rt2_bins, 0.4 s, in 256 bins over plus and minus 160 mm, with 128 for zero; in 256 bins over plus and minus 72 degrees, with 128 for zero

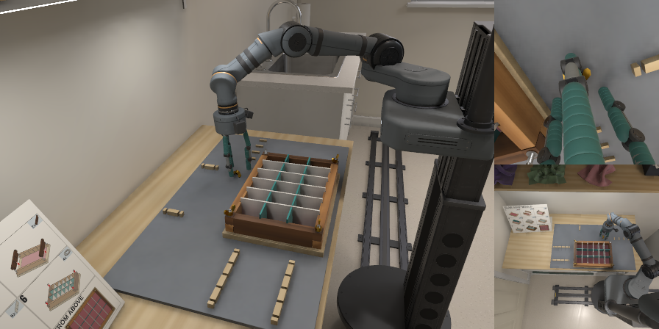R 592 139 40, -10 2 -100, 94 34 -8, 62. Base. Camera 205 1134 671, 29 -81 -50, -95 -31 -3

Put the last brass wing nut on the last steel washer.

0 129 131 127 125 126 98 137 128 128 128
